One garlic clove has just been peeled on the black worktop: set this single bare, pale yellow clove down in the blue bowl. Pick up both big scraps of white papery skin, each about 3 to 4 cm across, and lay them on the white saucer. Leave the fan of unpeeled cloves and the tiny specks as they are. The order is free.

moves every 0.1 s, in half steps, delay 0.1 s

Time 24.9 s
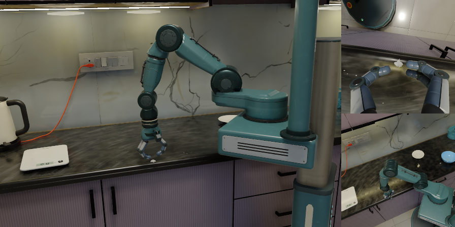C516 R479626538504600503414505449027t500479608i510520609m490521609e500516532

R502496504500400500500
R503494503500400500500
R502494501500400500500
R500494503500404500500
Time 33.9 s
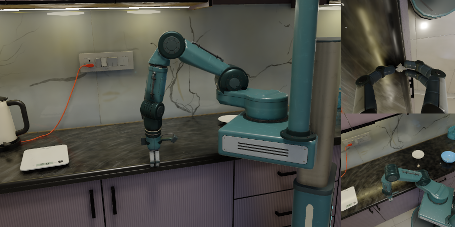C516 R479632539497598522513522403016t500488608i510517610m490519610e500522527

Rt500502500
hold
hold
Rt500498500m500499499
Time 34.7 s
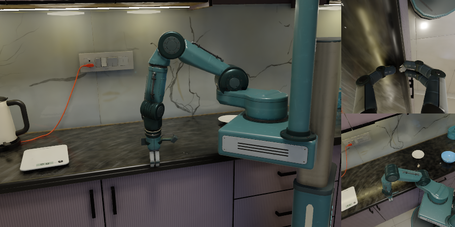C516 R479632539497598522513522403015t500488607i510516609m490519609e500522527

hold
hold
R502498501497500500500
R502496501494500500500
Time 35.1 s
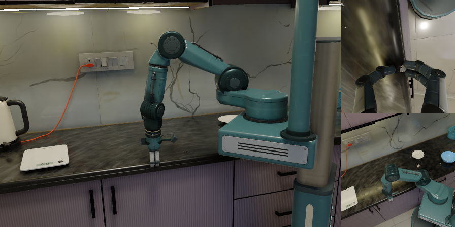C516 R479632539497598522513522403015t500488608i510516609m490519609e500522527

R502496501493498499500
R502496504491496498500
R502498504491496498500t500499500
R502498504491494498500
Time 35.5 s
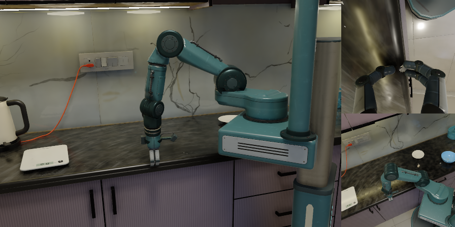C516 R479631539497599517515517403015t500488608i510516609m490518609e499521529

R502496507490492499500t500498500i500498500m500497500
R502496507490494499500t500499500i500499500m500499500
hold
R503500500500498500500t500501500
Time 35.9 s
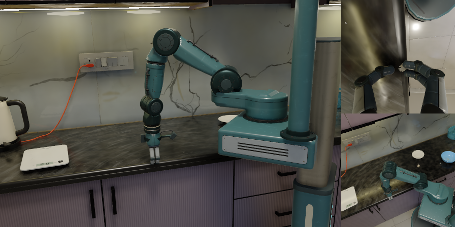C516 R479631540498600509519510402015t500486608i510515609m490517609e497519531

hold
hold
R502498501500502500500
R500498503500504500500
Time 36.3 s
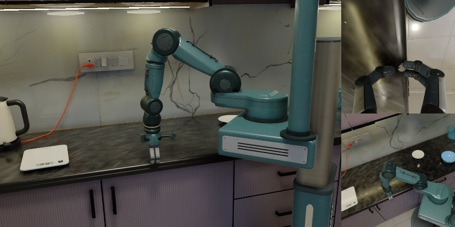C516 R479631540498600509520510403015t500487608i510515609m490517609e497519531

Rt500498500i500501500
Rt500496500i500503500m500501500
Rt500494500i500504500m500502500
hold
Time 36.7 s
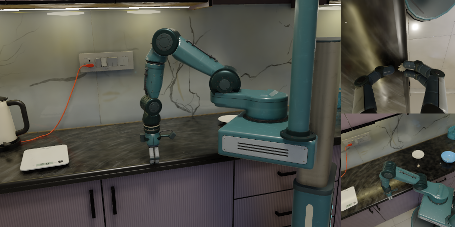C516 R479631540498600509519509402017t500485608i510516609m490517609e497519531

hold
hold
R504500498504500501500
R504500495511500502500
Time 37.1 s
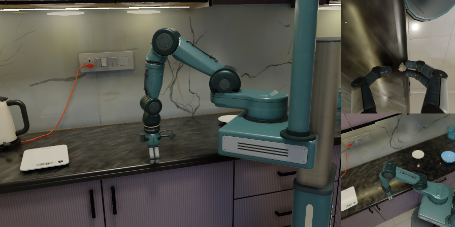C516 R479631540498600509519510402023t500481608i510519609m490519609e497519531

R505500494514500502500e500508479
R504502495514500505500e500508479
R503504497516500503500
R503502500516500503500
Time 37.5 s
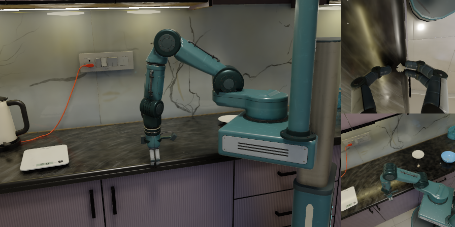C516 R479631539497598519519519404024t500481608i510519609m490519609e497520528

hold
hold
hold
Rt500506501i500496501m500496501
hold
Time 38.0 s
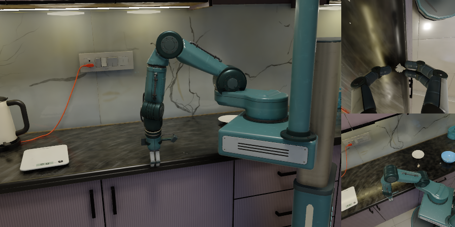C516 R479632539495597526519526405023t500481608i510518609m490518608e498521525

Rt500505500i500495501m500496501
Rt500503499i500495500m500495500
Rt500502499i500495500m500495500
Rt500502500i500495500m500495500
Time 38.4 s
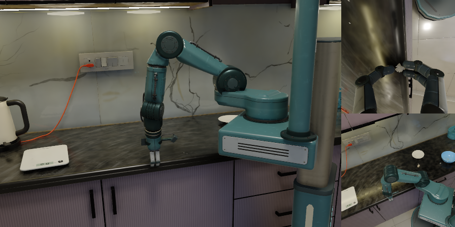C516 R479631539495597526519526405014t500487608i510514609m490515609e498521525

Rt500498500i500495500m500496500
Ri500495500m500500501
Rt500499500i500499500
Rt500502499i500500499m500500499
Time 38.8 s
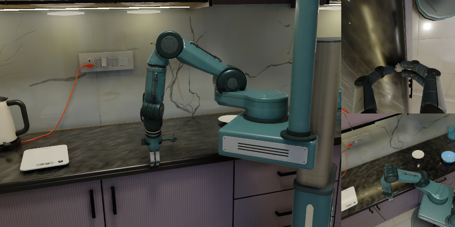C516 R479632539495597526519526405011t500486608i510510610m490511609e498521525

hold
Rm500499500
Ri500499500m500499500
hold
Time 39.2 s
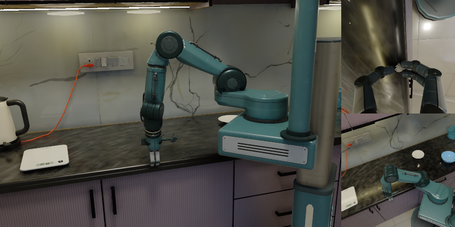C516 R479632539495597526519526405011t500487608i510511609m490512609e498522525

hold
R502498501497502500500
R502494501493500499500
R502492504489500498500
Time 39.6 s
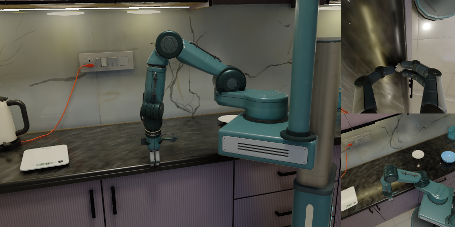C516 R479631539496597524518525405011t500487608i510511609m490512609e498521525

R501490508487500497500
R499486513484500497500i500498499
R498484514483500498500m500499500
R498484520484500497500t500504501i500495500m500495500
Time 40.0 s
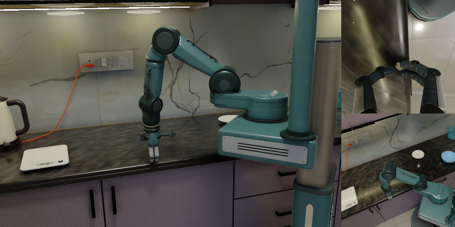C516 R478629541498599513518514403009t500487607i510510609m490511609e497518529

R497484524486500498500
R500490518487500499500t500504500i500495500m500495500
R501494508t500504500i500496500m500495500
R502498501497498500500t500504500m500496500
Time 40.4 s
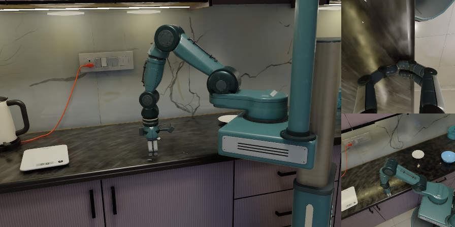C516 R478627545499600504518504402000t500491608i510505609m490507609e499517535

Rt500504500m500497500
R503500500500500500500t500500499m500499500
Rt500500499i500498500m500499500
R502498501
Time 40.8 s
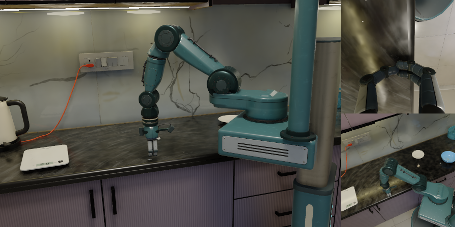C516 R477627545499600503519503402000t500494608i510503609m490504609e499517535

hold
hold
R498492499494496498500t500499500i500501500m500501500
R495486496489494498500t500493502i500508501m500508501
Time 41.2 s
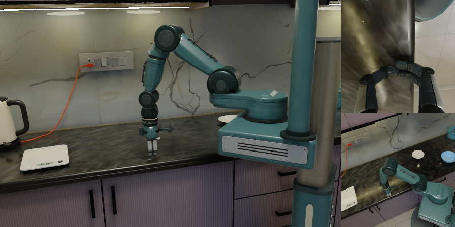C516 R477626544500600502520502402000t500493608i510502609m490503609e500517535

R497488497490496499500t500486501i500516500m500515500
Rt500482501i500518500m500519500
Ri500515499m500515500
Ri500510500
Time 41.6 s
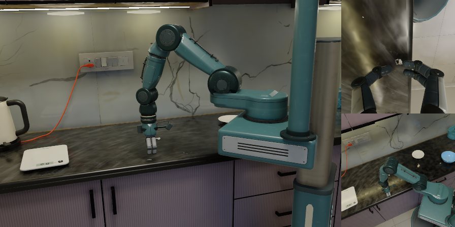C516 R476625544501600497522497402024t500479609i510517610m490518609e501516536

hold
Ri500503500
R503498500
R503498500500502500500t500504499i500497499m500497499
R503500500500528500500t500506498i500498499m500498499
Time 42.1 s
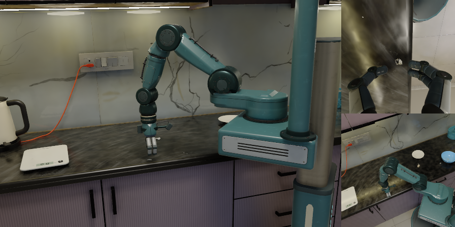C516 R476624544501600497522497402036t500474609i510525609m490524610e501516536

R503502500502562501500t500503499i500498500m500498500
R503502500502580501500t500502499i500498499m500498499
R500500500500584500500t500506497i500494498m500494498
R500500500500584500500t500499500i500499500m500499500
